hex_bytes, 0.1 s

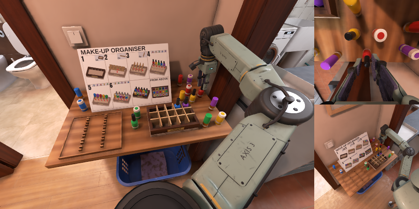R 250 392 557, 13 99 3, -20 0 98, 26. Base. Camera 475, 0 70 72, 100 0 0

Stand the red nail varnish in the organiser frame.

80180180C800800800F0A800800800
